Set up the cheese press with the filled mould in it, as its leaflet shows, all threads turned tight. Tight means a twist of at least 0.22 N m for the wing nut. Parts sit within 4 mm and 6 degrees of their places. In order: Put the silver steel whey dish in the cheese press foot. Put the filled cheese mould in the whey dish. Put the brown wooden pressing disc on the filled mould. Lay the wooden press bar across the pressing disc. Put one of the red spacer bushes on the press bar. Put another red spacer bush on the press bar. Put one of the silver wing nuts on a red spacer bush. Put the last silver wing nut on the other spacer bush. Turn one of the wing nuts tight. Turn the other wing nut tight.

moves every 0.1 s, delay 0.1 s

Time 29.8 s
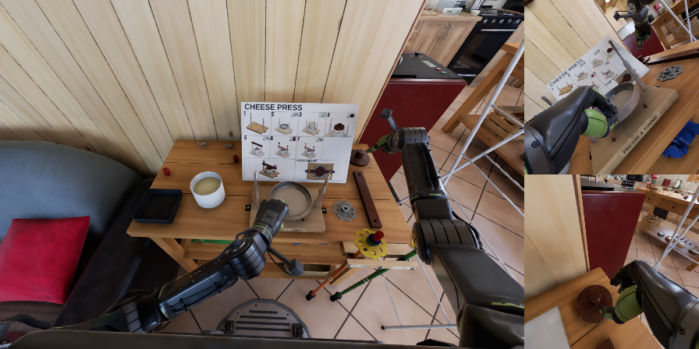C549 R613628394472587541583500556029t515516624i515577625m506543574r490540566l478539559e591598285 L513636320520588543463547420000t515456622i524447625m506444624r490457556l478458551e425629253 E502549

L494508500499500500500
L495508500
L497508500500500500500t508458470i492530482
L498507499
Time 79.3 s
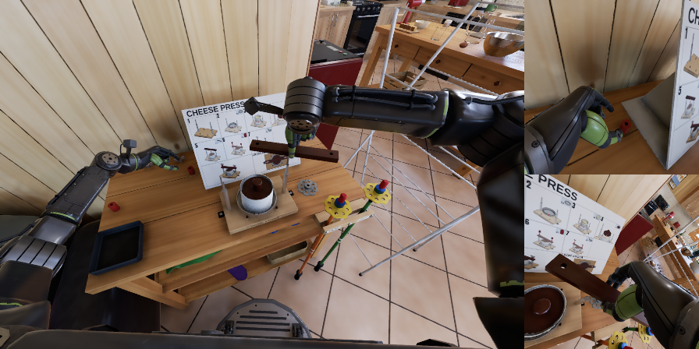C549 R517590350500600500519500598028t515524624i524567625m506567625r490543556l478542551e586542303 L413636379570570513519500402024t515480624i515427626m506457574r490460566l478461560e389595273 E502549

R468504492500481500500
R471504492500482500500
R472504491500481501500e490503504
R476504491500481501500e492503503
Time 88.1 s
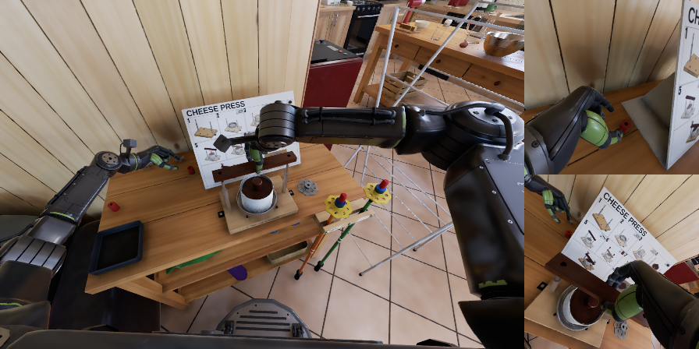C549 R494599344500600500468500595028t517524624i525567625m508567625r490543556l478542551e578547306 L413636379570570513519500402024t515480624i515427626m506457574r490460566l478461560e389595273 E502549

R502499498501499499500
hold
hold
hold
R501504499
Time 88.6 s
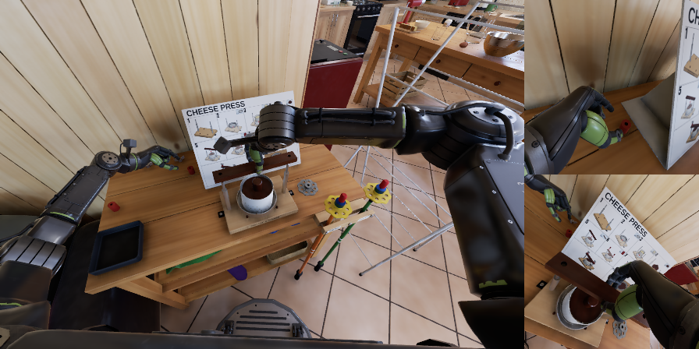C549 R494599344501600501467500594028t517524624i525567625m508567625r490543556l478542551e578547306 L413636379570570513519500402024t515480624i515427626m506457574r490460566l478461560e389595273 E502549

R502508499500500501500
R502511499
R501510499
R500507497
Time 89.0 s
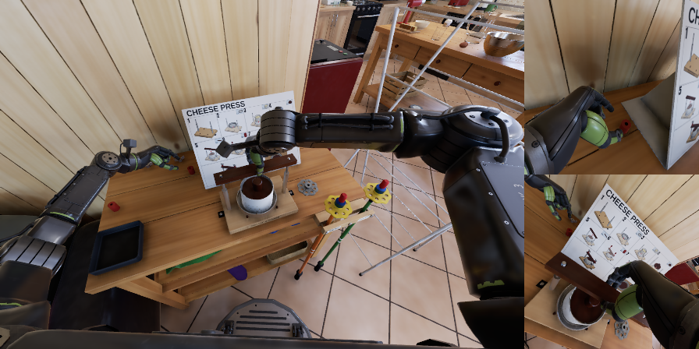C549 R494603344501600500467500594028t517524624i525567625m508567625r490543556l478542551e578550306 L413636379570570513519500402024t515480624i515427626m506457574r490460566l478461560e389595273 E502549

R499503496
R501502497
R502504499
R502509499
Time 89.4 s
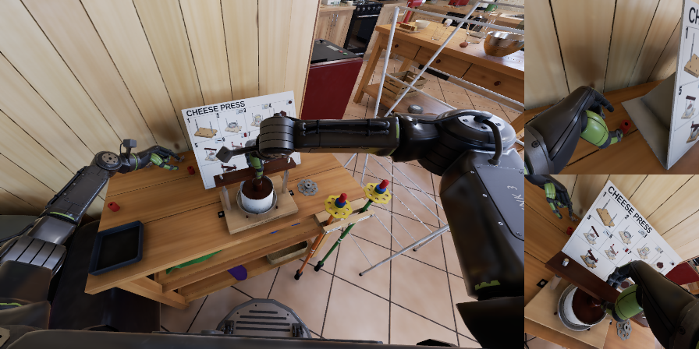C549 R494605343500600501467499594028t517524624i525567625m508567625r490543556l478542551e579551306 L413636379570570513519500402024t515480624i515427626m506457574r490460566l478461560e389595273 E502549

R501513498
R500516498
R500518498
R501512498
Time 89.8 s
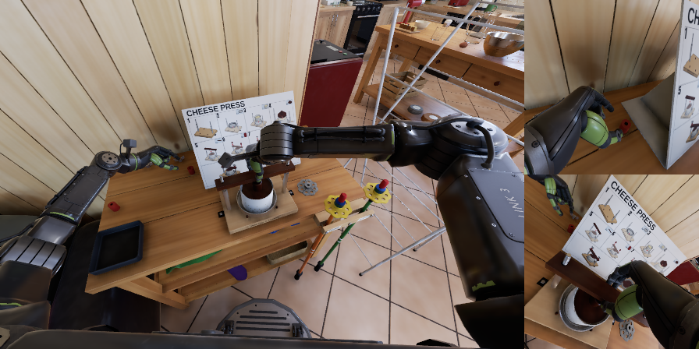C549 R494611344501600501467500594028t517525624i525567626m508567625r490543556l478542551e578555306 L413636379570570513519500402024t515480624i515427626m506457574r490460566l478461560e389595273 E502549

R501507498
R501504498
hold
hold
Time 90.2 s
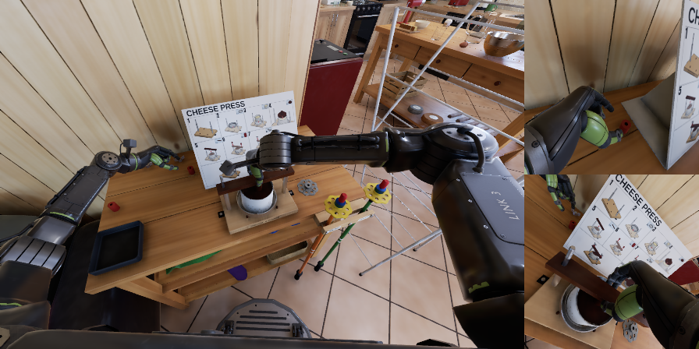C549 R494614343501600501467499594028t517525624i525567626m508567625r490543556l478542551e578556306 L413636379570570513519500402024t515480624i515427626m506457574r490460566l478461560e389595273 E502549

R501499498t503531489i496482494m498486494 L505506499
Rt501511498i498494499m499495499 L510513500
Rt500499500i500501500m500501500 L514518500
R501498498t501497500i501503500m501503500 L515518500
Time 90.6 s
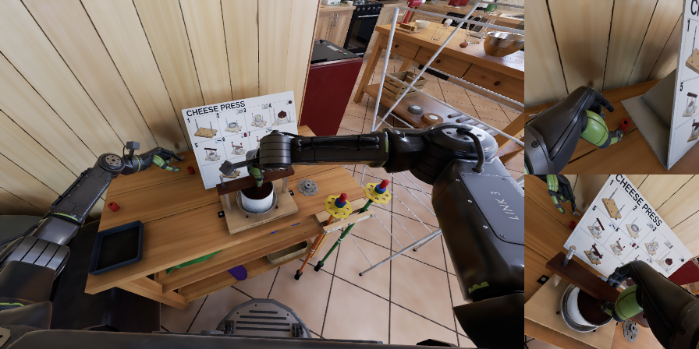C549 R494614343501600501467499594029t516524624i524568626m507568626r490543556l478542551e578556306 L416640379570570513519500402024t515480624i515427626m506457574r490460566l478461560e391598274 E502549

R501494498t501496500i501505500m501505500 L514515500
R502489499t500490499i500510499m500510499r500500503l500498504 L513511501
R505483500t499493500i499509499m499509499r500499504l500499503e503489500 L510508501
R510479501t498496501i499505500m499504500r500498507l501498506e509485497 L507505500
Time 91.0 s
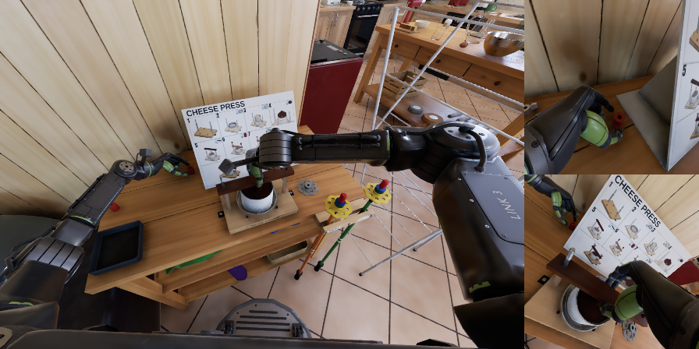C549 R494611343501600500467500594044t517517624i525576625m508576625r490543557l478541553e579554306 L421647380570570513518500402024t515480624i515427626m506457574r490460566l478461560e395601275 E502549

R521474505t499500500i499500500r500499504l500500503 L504501499
R532471508t499501500r500501504l500500503
R539470510499500500500t500501500r500500502l500500502
R540474511r500500502
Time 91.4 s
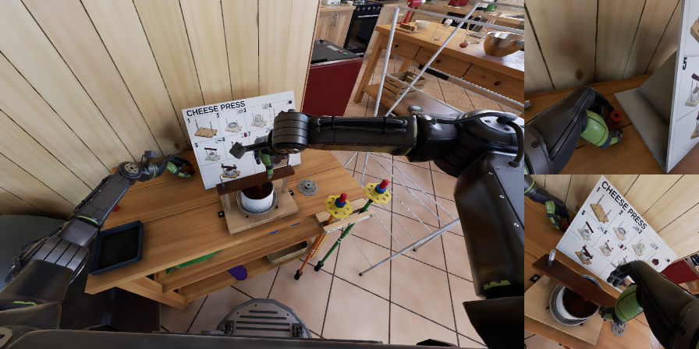C549 R505600346500600501467499594047t515515624i524578625m507578626r490542563l478540557e589548302 L423648380570570513519500402024t515480624i515427626m506457574r490460566l478461560e395601275 E502549

R542486513 L501499499
R544499514r500499501l501500501e529501482
R542513512r500499501e526507483
R540522511r500499501e524512483
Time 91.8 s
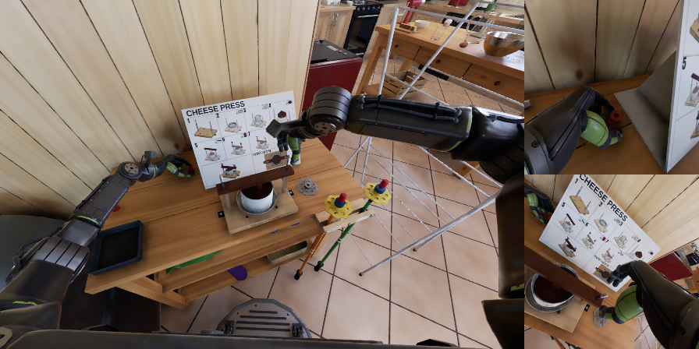C549 R522596352500600500467500594047t515516624i524578625m507578626r490541565l479540559e601548294 L422648380570570513519500402024t515480624i515427626m506457574r490460566l478461560e395601275 E502549

R536530509
R532533507r500500501l500499501
R525527505
R518520503500500500500
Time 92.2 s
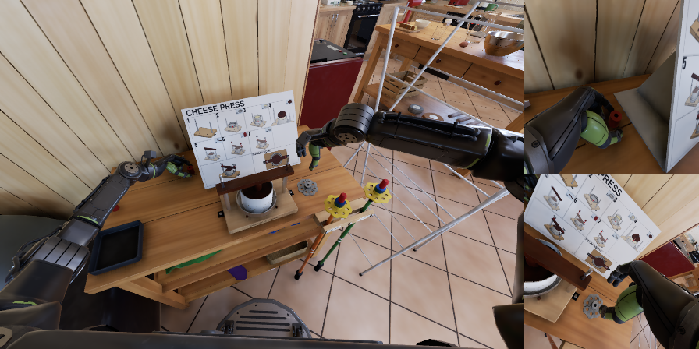C549 R537609356500600500467500594047t515516624i524578625m507578626r490540566l479539560e608554288 L422648380570570513519500402024t515480624i515427626m506457574r490460566l478461560e395601275 E502549

R509511501
hold
hold
hold
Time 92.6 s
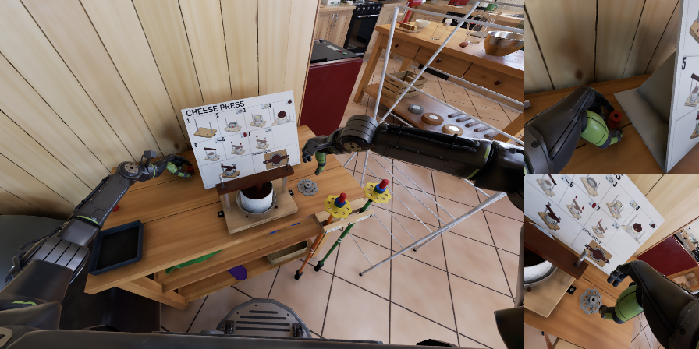C549 R541613357500600500467500594047t515516624i524578625m507578626r490540566l479539560e609556287 L422648380570570513519500402024t515480624i515427626m506457574r490460566l478461560e395601275 E502549

hold
hold
R500498499
hold
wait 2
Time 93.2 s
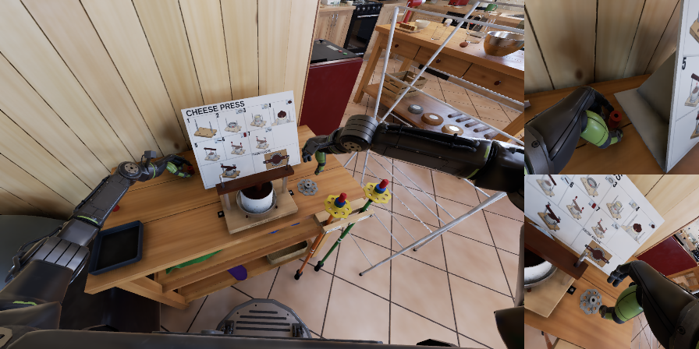C549 R540613357500600500467500594047t515516624i524578625m507578626r490540566l479539560e609556287 L422648380570570513519500402024t515480624i515427626m506457574r490460566l478461560e395601275 E502549

Lt500495500i500506499
L501499499
L500500499i500506500
L500500499t500496500i500504500
L501500499i500504500
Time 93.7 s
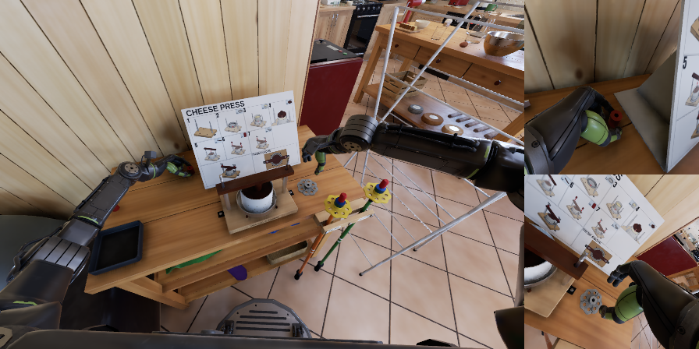C549 R540613357500600500467500594047t515516624i524578625m507578626r490540566l479539560e609556287 L422648380570570513519500402015t515475624i516433625m506457574r490460566l478461560e395601275 E502549

L501500499t500497500i500505500
L500500499t500496500
L500500499t500496500i500505500
Lt500499500i500503499
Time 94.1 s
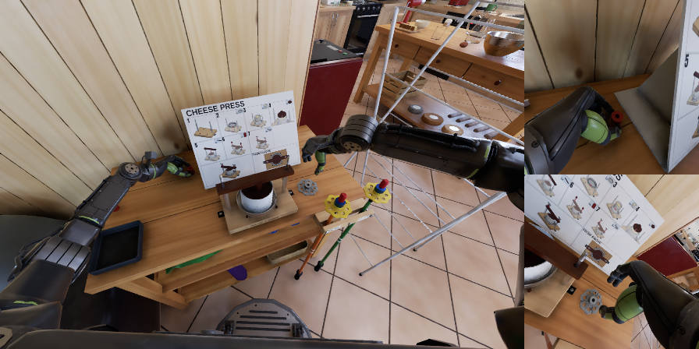C549 R540613357500600500467500594047t515516624i524578625m507578626r490540566l479539560e609556287 L422649380570570513519500402011t515472624i515436626m506457574r490460566l478461560e395601275 E502549

L501498499t500494498i501508497m500500498r500500499l501499498e500496502
L501495499t501489497i502512496m500500497r500500497
L500491499t501486496i502513496m500500497l501499497
L501486497t501486496m500500497r500500497
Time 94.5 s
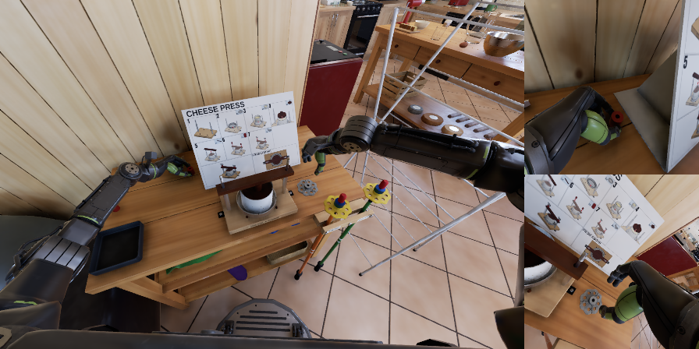C549 R540614357500600500467500594047t515516624i524578625m507578626r490540566l479539560e609556287 L422648380570570513519500402009t515472624i516439625m506457572r490460564l479460558e394600275 E502549

L502482492t501486496m500500497r500500497l501500498
L506478479m500500497r500500497l500500498
L511474466i502513496m500500497r500500497l500500498
L514472460
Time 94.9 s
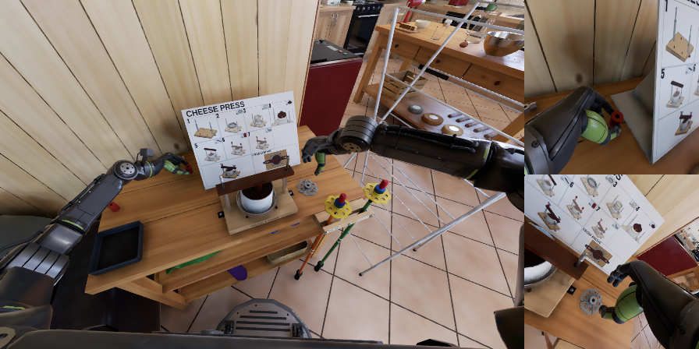C549 R540614357500600500467500594047t515516624i524578625m507578626r490540566l479539560e609556287 L425639372569571514519500402009t515471624i516438625m506456568r490460560l479460555e385596266 E502549

L518472460m500500497r500499497l500499498
L523471464
L528471469m500500497r500499498l500499498
L535473479
